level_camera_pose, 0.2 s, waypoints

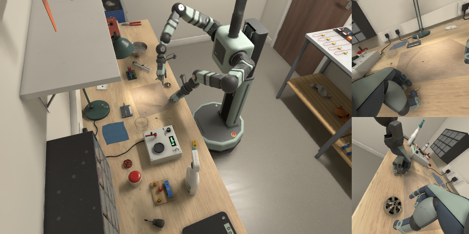R -57 1068 1156, 17 98 -4, -23 0 -97, 40, tips 12 3 104, 12 75 106, 5 36 62, -8 34 55. L -6 1110 1017, -33 88 33, 69 -1 72, 6, tips 14 -26 90, 15 -53 91, 5 -37 62, -9 -34 55. Base. Camera 1115, 2 79 62, 100 -2 0
R486767539517598496477500403040t500500500i500500500m500500500r500500500 L498777504467588533569499572006t500500500i500500500m500500500r500500500 B500500500

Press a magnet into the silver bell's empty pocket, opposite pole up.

Ri500499500r500500499 L498779504467588533569499572007
